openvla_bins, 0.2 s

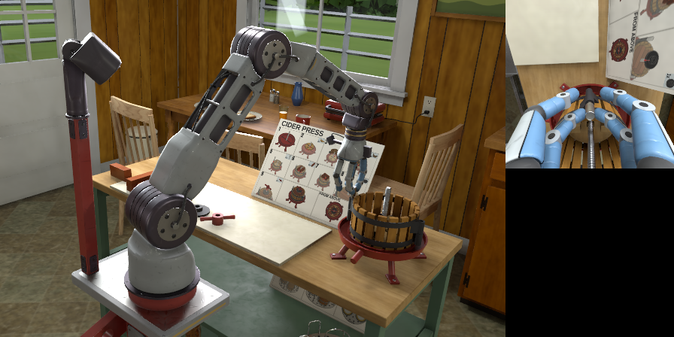R 282 51 1491, -4 93 37, 65 -26 72, 30, tips 18 -23 147, 18 23 147, -18 13 148, -18 -13 148. Base. Camera 759, 4 -93 -36

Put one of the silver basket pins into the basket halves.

128 133 130 128 128 128 62 128 128 128 128 128 128 128 128 128 128 128 128 128 128 128
